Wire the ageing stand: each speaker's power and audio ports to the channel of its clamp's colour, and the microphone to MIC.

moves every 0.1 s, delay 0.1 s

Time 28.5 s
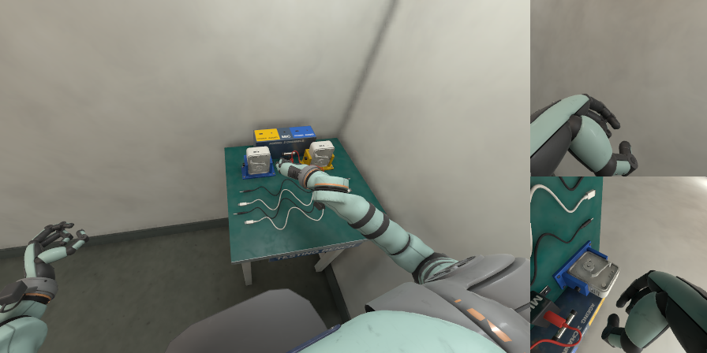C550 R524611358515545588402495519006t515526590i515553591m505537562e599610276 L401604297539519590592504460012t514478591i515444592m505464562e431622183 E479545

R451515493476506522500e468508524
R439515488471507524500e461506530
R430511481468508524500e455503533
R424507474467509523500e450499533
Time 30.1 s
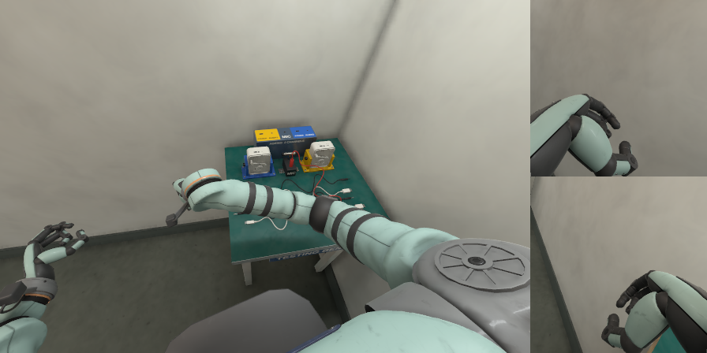C550 R448619324481598502436486576006t515526590i515553591m505537562e542603307 L401604296539519590592504460012t514478591i515444592m505464562e431621183 E479545

B499499497
B496495487
B491489471
B486483456
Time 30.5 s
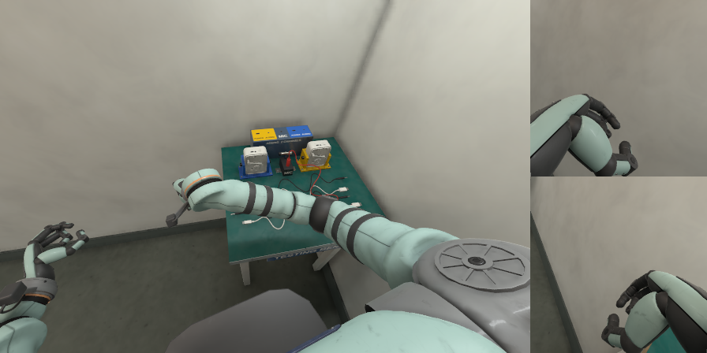C550 R449619323481598502436486576006t515526590i515553591m505537562e542603307 L401604296539518590592503460012t514478591i515444592m505464562e432621182 E479545

B482478444
B480476437
B479475434
B480476437
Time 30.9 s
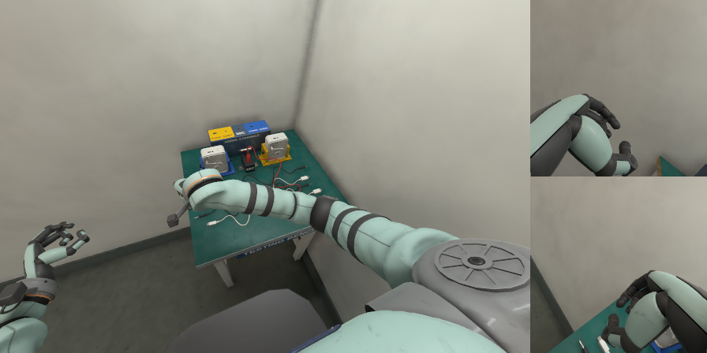C550 R448619323481598502436486576006t515526590i515553591m505537562e542603307 L401604296539519590591504460012t514478591i515444592m505464562e431621182 E479545

B482479444
R499499499500501500500 B486484455
B491489471
B496495487
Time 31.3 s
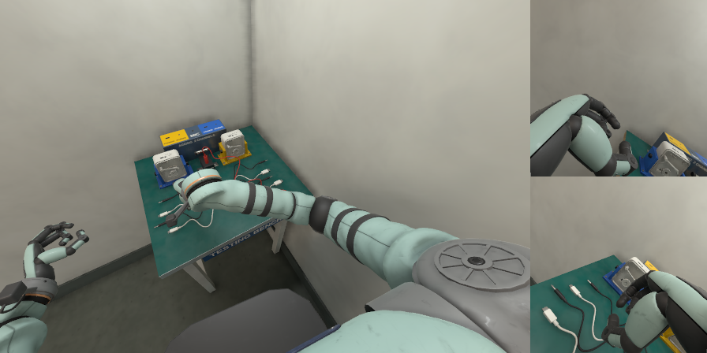C550 R448618324480598502437486576006t515526590i515553591m505537562e541603307 L400604297539519590592504460012t514478591i515444592m505464562e430622183 E479545

hold
hold
hold
R502497499
